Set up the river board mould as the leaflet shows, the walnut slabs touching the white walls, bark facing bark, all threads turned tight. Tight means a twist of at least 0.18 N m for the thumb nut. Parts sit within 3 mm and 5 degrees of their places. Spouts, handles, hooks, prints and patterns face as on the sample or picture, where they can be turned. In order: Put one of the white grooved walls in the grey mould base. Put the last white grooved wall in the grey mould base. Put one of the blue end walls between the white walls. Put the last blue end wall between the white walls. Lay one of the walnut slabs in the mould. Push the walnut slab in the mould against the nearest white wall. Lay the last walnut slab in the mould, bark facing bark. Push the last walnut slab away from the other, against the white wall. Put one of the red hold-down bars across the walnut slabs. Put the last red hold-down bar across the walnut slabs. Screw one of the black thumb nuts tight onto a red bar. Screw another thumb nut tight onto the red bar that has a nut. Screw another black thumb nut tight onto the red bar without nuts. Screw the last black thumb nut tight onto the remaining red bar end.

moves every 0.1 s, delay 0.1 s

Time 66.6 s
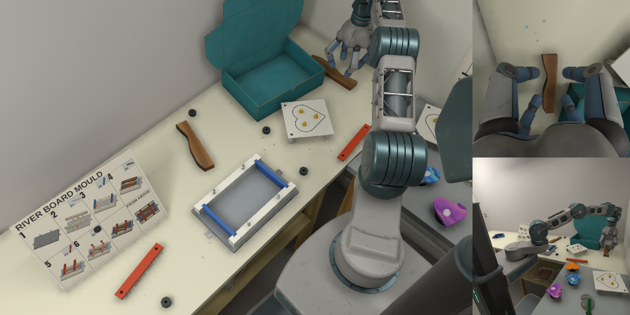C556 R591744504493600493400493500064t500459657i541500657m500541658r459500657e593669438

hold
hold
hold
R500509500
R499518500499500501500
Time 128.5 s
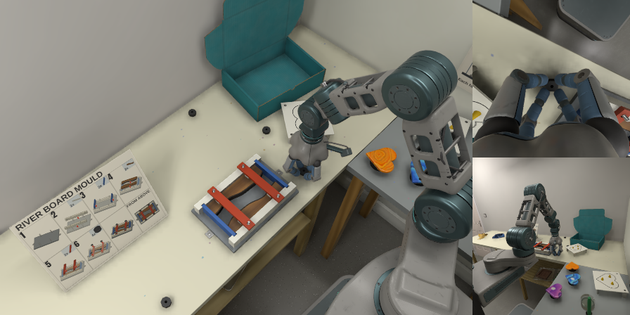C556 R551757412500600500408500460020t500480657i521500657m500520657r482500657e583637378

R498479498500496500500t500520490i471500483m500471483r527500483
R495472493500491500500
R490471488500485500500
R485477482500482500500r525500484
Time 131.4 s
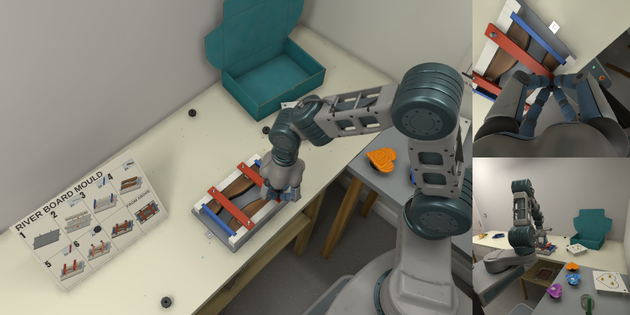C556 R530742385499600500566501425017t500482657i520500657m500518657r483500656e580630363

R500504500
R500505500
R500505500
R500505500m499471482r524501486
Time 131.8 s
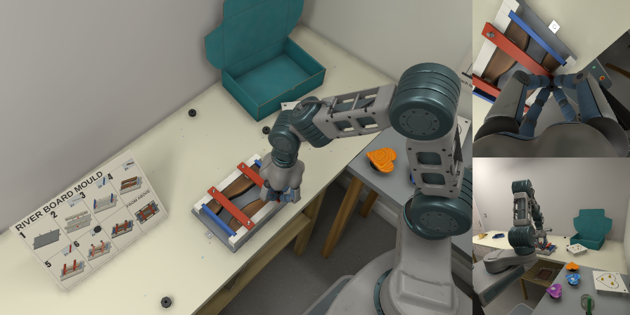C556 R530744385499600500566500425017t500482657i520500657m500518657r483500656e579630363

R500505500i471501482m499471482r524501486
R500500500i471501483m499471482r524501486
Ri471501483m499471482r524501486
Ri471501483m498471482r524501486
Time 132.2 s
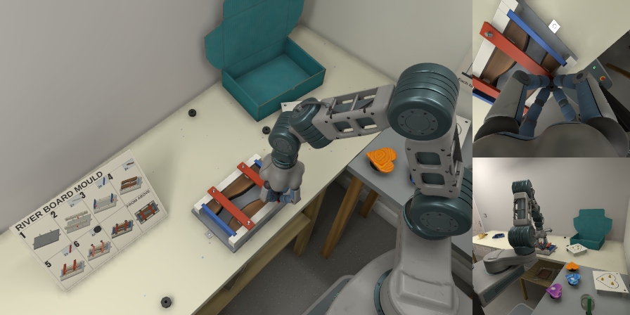C556 R530745385499600500566500425017t500482657i519500657m500518657r483500656e579630363

Ri471501483m498471482r524501486
Ri471501483m498471482r524501486
Ri471501483m498471482r524501486
R500500500500501500500t500518490i472501483m498472482r522501487
R499500501500518500500t500517491i474501484m498473483r521501488
R499500501500539500500i475501485m498474484r520501488
R500500500500550500500t500516492i475501486m498475485r520501489
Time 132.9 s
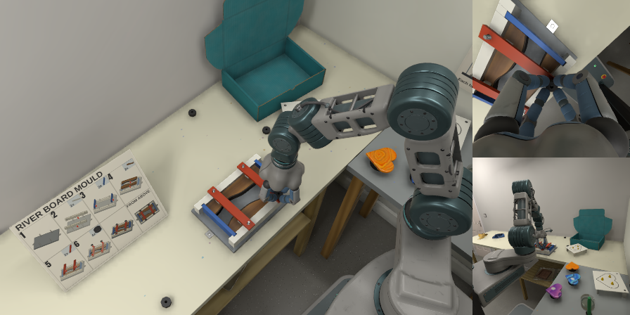C556 R530745385500600500558500419017t500482657i519500657m500518657r483500656e578630363

R500500500500553500500i476501486m498475485r519501490
R500500500499553500500t499515492i476501487m498476486r518501490
R500500500499553500500i477501487m498476486r518501490
R500500500500553500500i477501488m498477487r517501491
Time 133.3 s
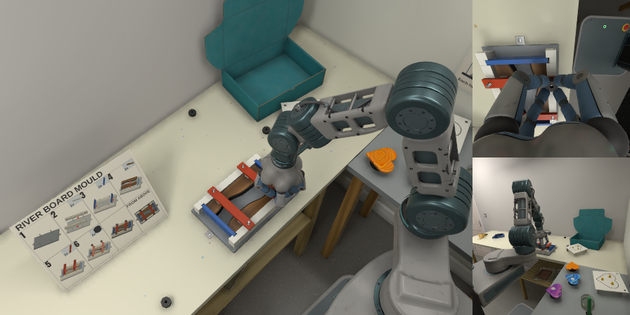C556 R530745385500600500496500400017t500482657i520500657m500518657r483500657e578630364

R500500499500553500500i478501488m497477487r517501491
R499500499500553500500t499515493i478501488m497478487r517501491
R499500499500553500500i478501488m497478487r517501491e500502500
R499500499500553500500i478501488m497478487r516501491
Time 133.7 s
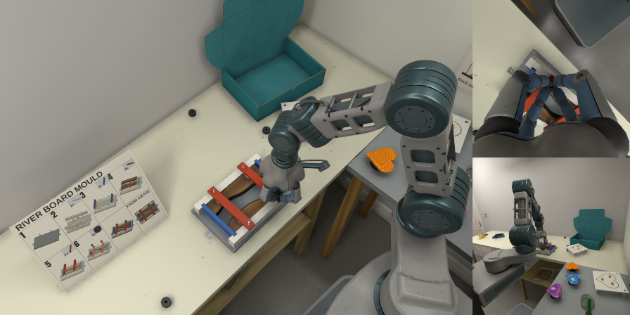C556 R530745386500600500427500432017t500482657i520500657m500518657r483500657e577629364

R499500499499553500500t499514493i479501489m497479488r516501492
R499501499499553500500t499514493i479501489m497479488r515501492
R499500499500553500500t499514493i480501489m497480489r515501492
R499500499500553500500t499514493i480501489m497480489r515501492
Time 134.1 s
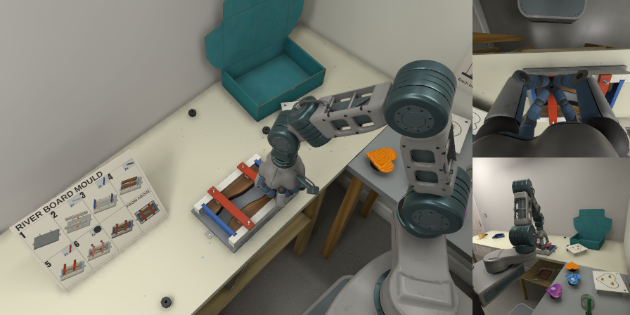C556 R530745386500600500401500514018t500482657i519500657m500518657r483500657e577629364

R498500499500553501500t499513493i480501489m497480488r515501492
R498500499500553501500t499513493i481501490m497480489r515501493
R498500499500553500500t499514493i480501489m497479488r515501492
R498500499500553500500t499515492i479501488m497478487r517501491e500501500
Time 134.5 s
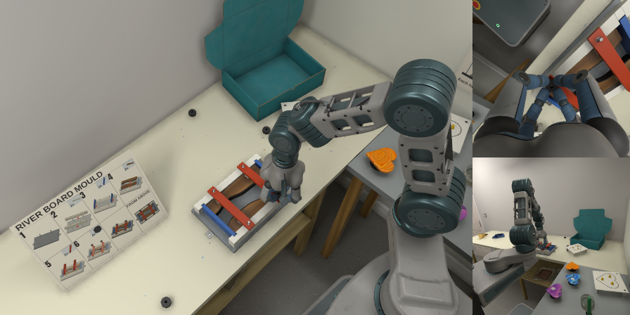C556 R530745385500600500440500580018t500482657i519500657m500518657r482500657e576628363

R498500499500553501500t499515492i478501488m496477487r518501490
R498500500500553501500t499515492i478501488m496477486r518501490
R497500500499554500500t499515492i478501487m496476486r519501490
R498500500500554500500t499516492i477501487m496476486r519501490
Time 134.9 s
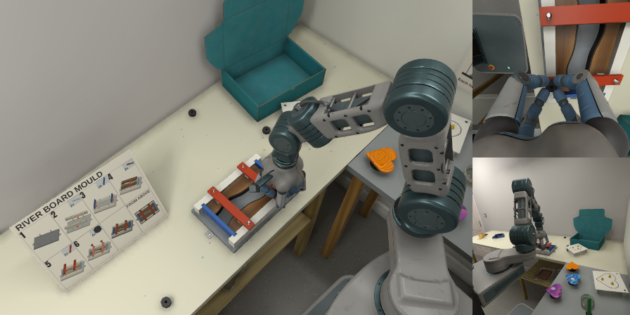C556 R531745385500600500514500599017t500482657i519500656m500518657r482500657e576628363

R498500500500553500500i477501487m496476485r519501489
R498500500500553501500i477501487m496476485r519501489
R498500501500553501500t499513493i480501489m497479488r517501491
R498500501500553500500t500506497i492501496m499491496r507501497
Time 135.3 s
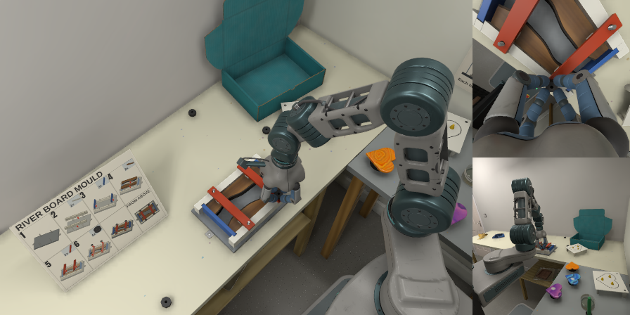C556 R530745385500600499574500567017t500482657i519500656m500518657r483500657e575627363

R498500501500552500500t500499500i501500500m500501500r499500500
R498500501500536500500t500497500i503500500m500503500r497500500e500501500
R499500501500515500500t500495500i504500500m500504500r495500500
Rt500489500i511500500m500510500r488500500
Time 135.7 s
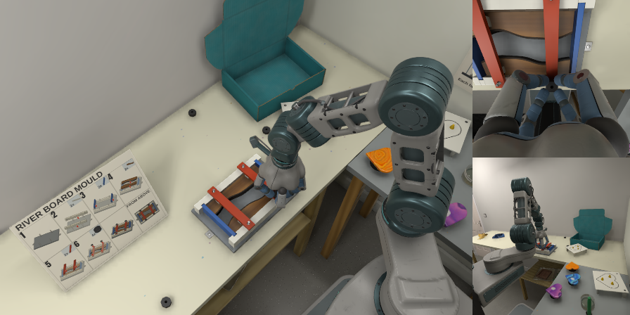C556 R530745385500600499600500498021t500481657i521500657m500520657r481500657e574627363

Ri508500500m500511500
Rm500507500r493500500
R500500500500495500500
R500500500500476500500
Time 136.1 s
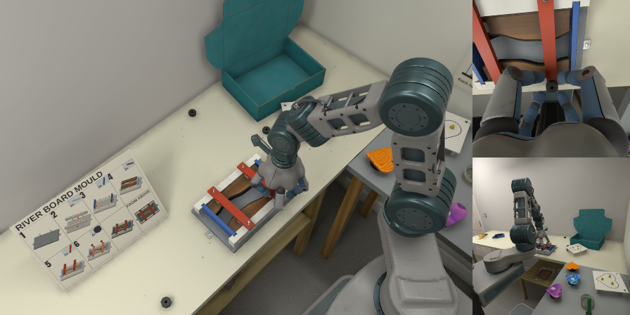C556 R530745385500600499600500492042t500470657i530500657m500531657r470500657e575627363

R500500500501457500500t500500501i501500501
R500500500501449500500
R500500500500447500500
R500500500500447500500
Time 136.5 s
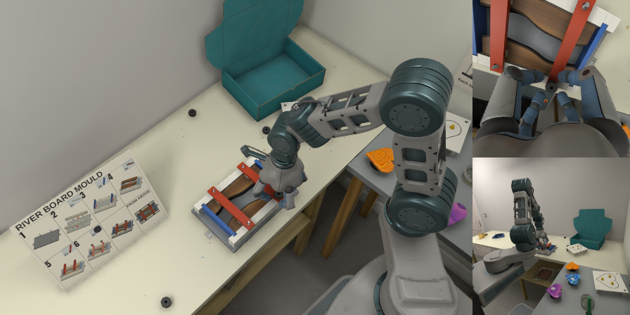C556 R530745385500600500590500543043t500469658i531500657m500531657r470500657e575628363

R500500500500447500500
R500500500500447500500
R500500500500447500500
R501500500500447500500
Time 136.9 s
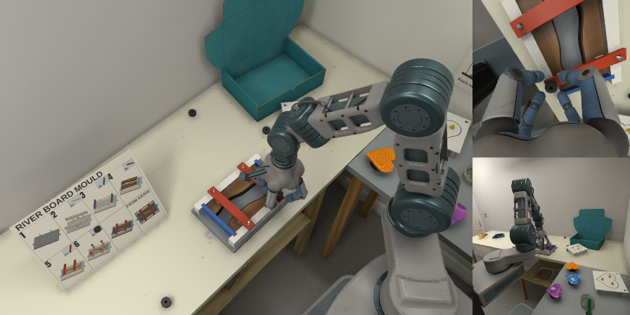C556 R530745385500600500543500590043t500469658i531500658m500531657r470500657e575628363

R500500500500447500500
R500500500500447500500e504503501
R500500500500447500500
R501500500500447500500
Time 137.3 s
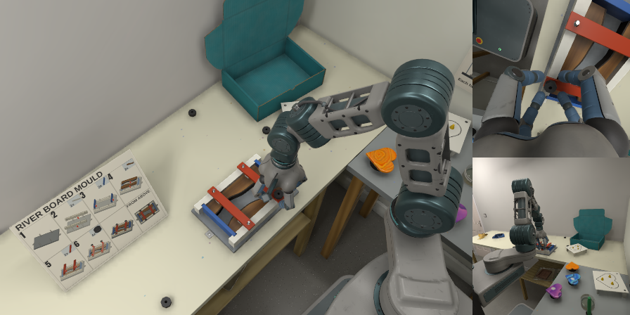C556 R530745385500600500457500590043t500469658i531500658m500531657r470500657e576629363

R500500500500447500500
R500500500500447500500
R500500500500447500500
R499500500500447500500
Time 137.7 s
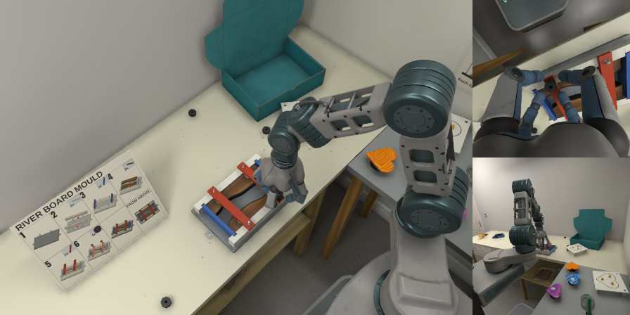C556 R530745385500600500409500542043t500469658i531500658m500531657r470500657e577629364

R500500500500447500500
R500500500500447500500
R500500500500447500500
R500500500501447501500
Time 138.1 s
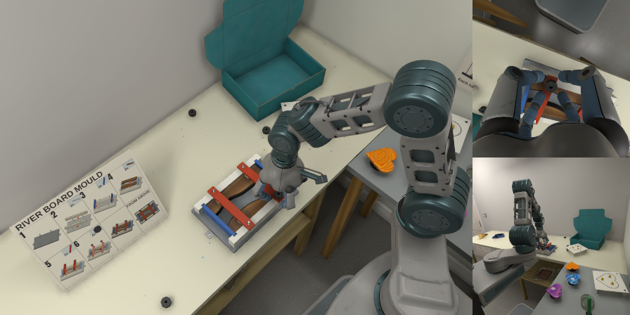C556 R530745385500600499410500457043t500469658i531500658m500531657r470500657e577629364

R500500500501447501500
R500500500500447500500e503503500
R500500500500448499500
R501500500500448500500
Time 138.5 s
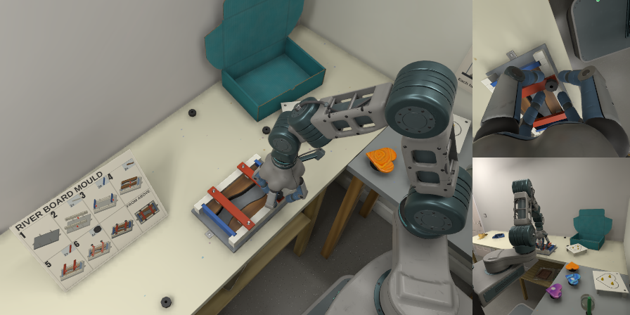C556 R530745385499600500458500409043t500469658i531500658m500531657r470500657e578630364

R500500500500447500500t500508500i492500500m500494501r506500501
R500500500500447500500t500512500i487500500m500489501r511500501
R500500500501452501500t500508499m500488500r511500500
R500500500500471501500t500506500i494500500m500494500r506500500
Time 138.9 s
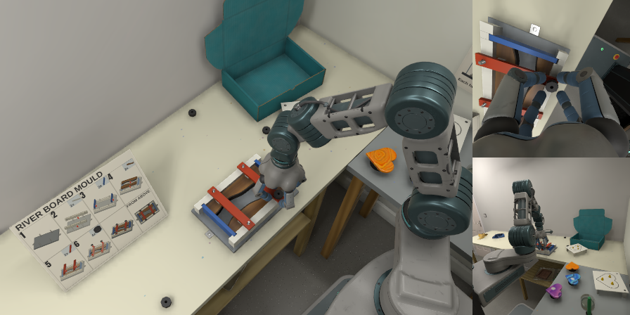C556 R530745385500600499534499406036t500473658i528500658m500529658r472500658e578630364

R500500500500490500500t500503499i496500498m500497498r503500498
R500500500t500508496i489500493m500490494r510500494
Rt500510494i484500491m500484491r515500492
R500499500500505500500t500508496i486500493m500487494r512500494
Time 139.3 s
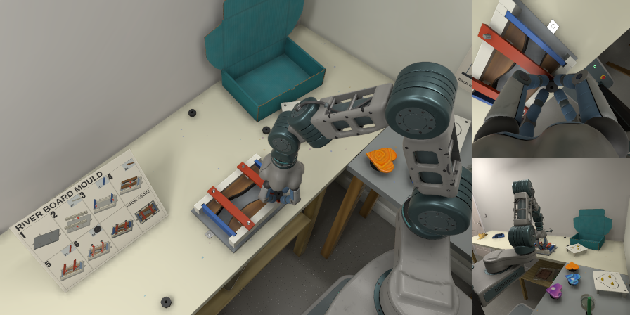C556 R530745385500600500565500424021t500481658i521500658m500521657r480500657e578630364

R500499500500524500500t500511495i483500491m500484492r515500492
R500499500500543500500t500511494i481500490m500482490r517500491
R500499500500551500500t500513493i479500489m500480489r518500490
R500498500500553500500t500515492i477500487m500478487r521500488e502501499
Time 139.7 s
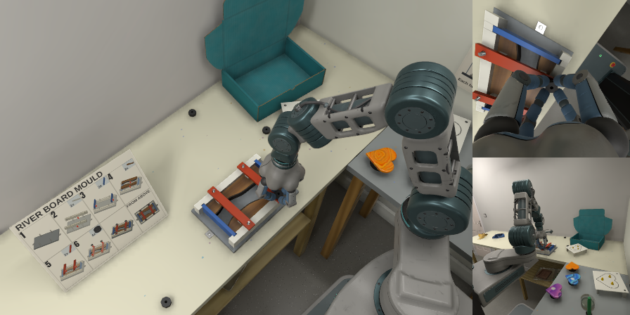C556 R530745385500600500545500411018t500482656i519500657m500519656r482500656e578630364

R500498500500553500500t500516491i474500485m500475486r524500486
R500498499500553500500t500517490i473500483m500474484r525500485
R499499499499553500500i473500484
R499498499499553500500
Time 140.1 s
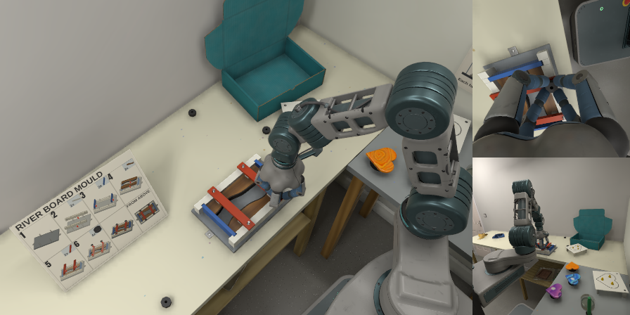C556 R530745385500600500469500405018t500482656i519500656m500519656r482500656e578630364

R499498499500553500500
R499498499500553500500
R499498499500553500500
R499498499500553500500
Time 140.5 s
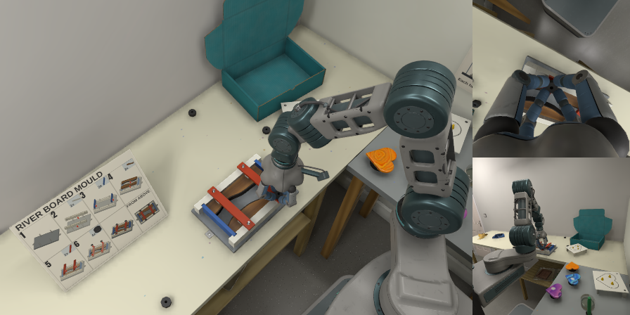C556 R530745385500600500407500464017t500482656i519500656m500519656r482500656e577629364

R499498499500553500500e501501500
R499498500499553500500
R499498500499553501500
R499498500500553500500
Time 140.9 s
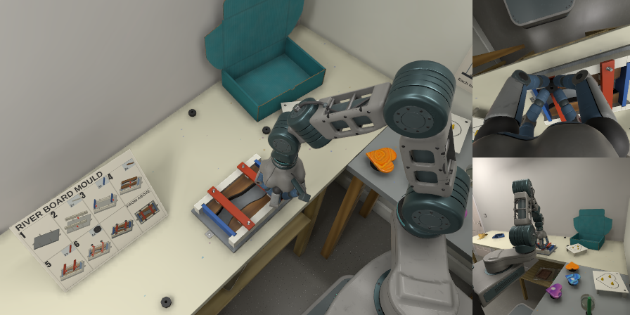C556 R530745385500600500405500531017t500482656i519500656m500519656r482500656e577629364

R499498500500553500500
R498498500500553500500
R498498500500553500500
R499498500500553500500
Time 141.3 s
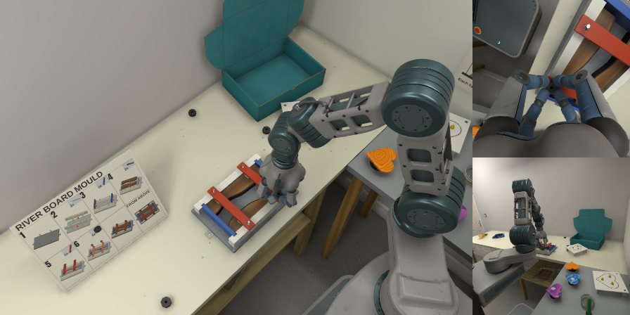C556 R530745385500600500455500589017t500482656i519500656m500519656r482500656e576629364

R499498500500553501500
R499498500500553501500e502500499
R499498500500553500500
R499498500500553500500
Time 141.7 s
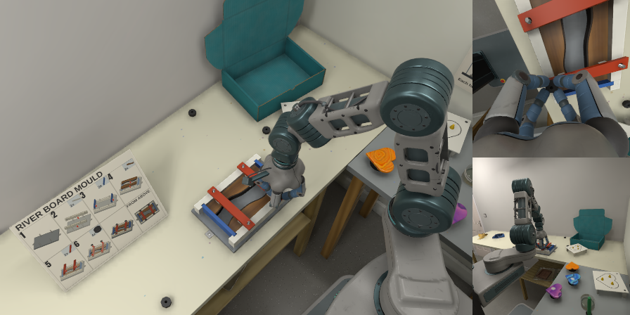C556 R530746385499600500540501592017t500482656i519500656m500519656r482500656e575628364

R499498500500553500500
R499498500500553500500t500512494i481500489m500482490r518500490
R499498501500553500500t500504499i494500498m500494498r505500498
R499498500500548500500t500499500i501500500m500501500r499500500e501500500
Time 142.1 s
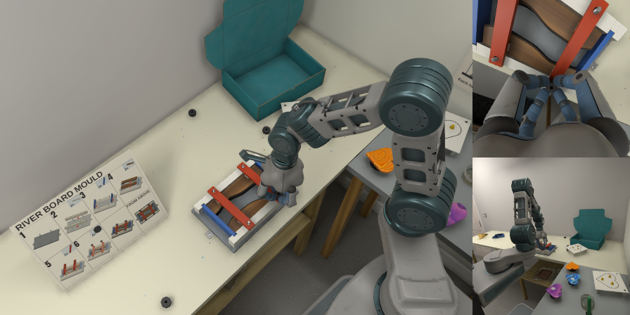C556 R530746385500600500593500536018t500482656i519500657m500519656r482500656e574628363

R500499500500530500500t500497500i503500500m500503500r497500500
Rt500494499i505500499m500505499r495500499
Rt500489500i510500500m500510500r490500500
Rt500491501m500508501r491500501
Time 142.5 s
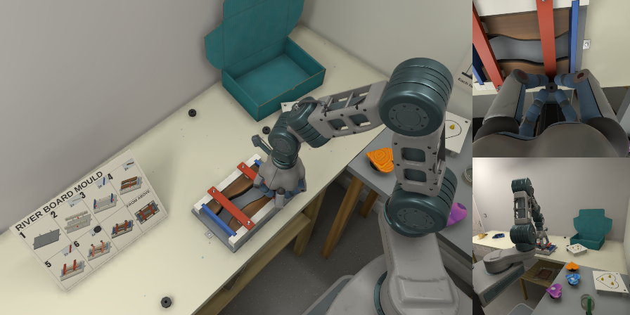C556 R530745385499600500600501491023t500480656i521500657m500522657r479500656e574627363

Ri506500501
R500500500
R500500500500486500500
R500500500500465500500
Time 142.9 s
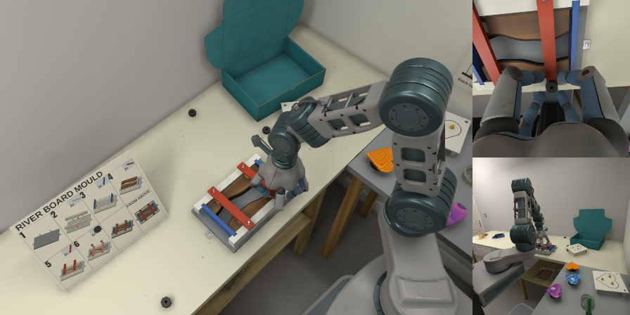C556 R530745385500600500600500492041t500470657i530500657m500530657r470500657e575627363

R500500500500452500500
R500499500500448500500
R500499500500447500500
R500500500500447501500
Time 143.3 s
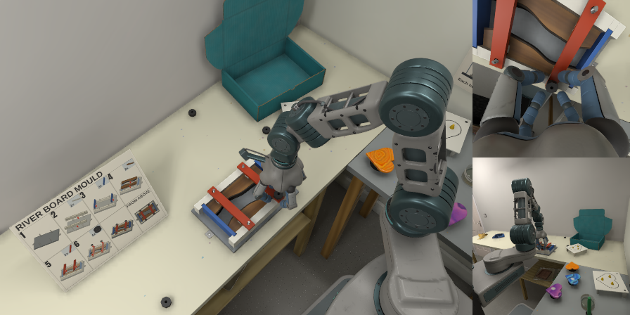C556 R530745385500600500586500551041t500470657i531500658m500530657r470500657e575628363

R500500500500447501500
R501500500500447500500
R501500500501447500500
R500500500501447500500
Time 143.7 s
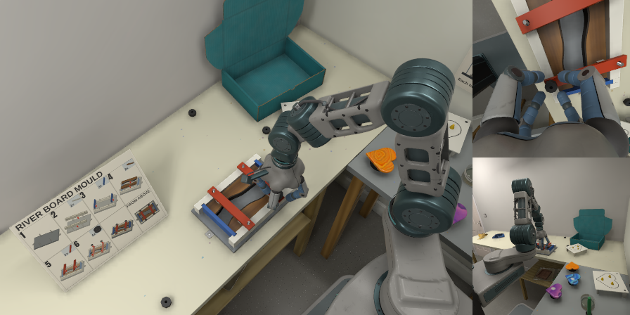C556 R530745385499600500534501594041t500470657i531500658m500530657r470500657e576628363

R500500500500447500500
R500500501500447500500
R500500501500447500500e504503501
R500499500500447500500
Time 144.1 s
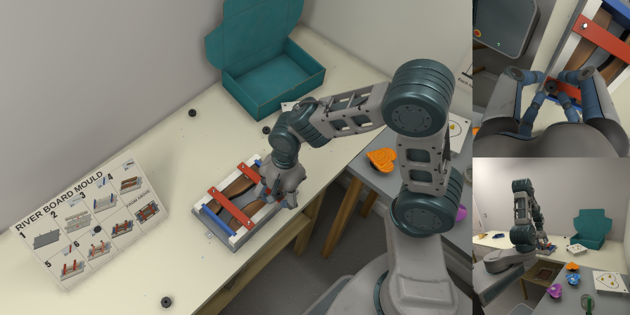C556 R530745385499600500449500586041t500470657i531500658m500530657r470500657e576628364

R500500499500447500500
R499500500500447500500
R500500500500447500500
R501500500501447500500
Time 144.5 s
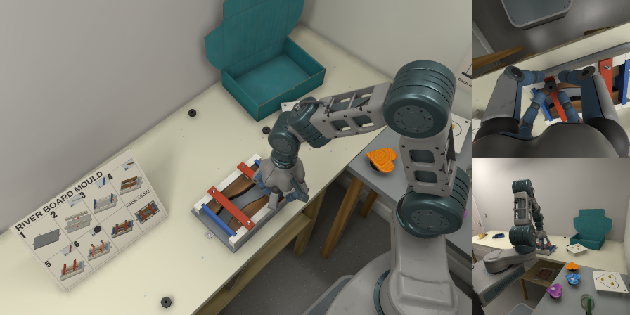C556 R530745385500600500403500524041t500470657i531500658m500530657r470500657e577629364

R500500500501447500500
R499500500500447500500
R500500500500448500500
R500500500500448500500
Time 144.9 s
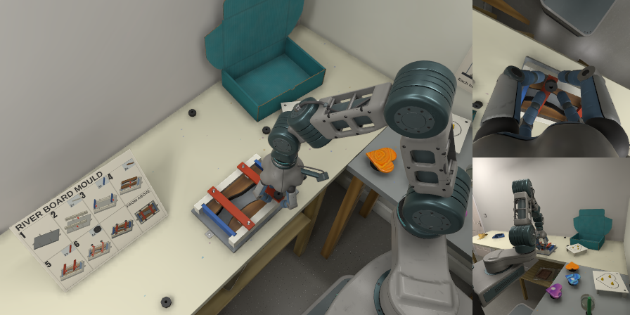C556 R530745385500600500414500448041t500470657i531500658m500530657r470500657e577629364

R500499500500447500500
R500500500500447500500
R501500500500447500500e505503499
R501500500501447501500i499500500m500499500
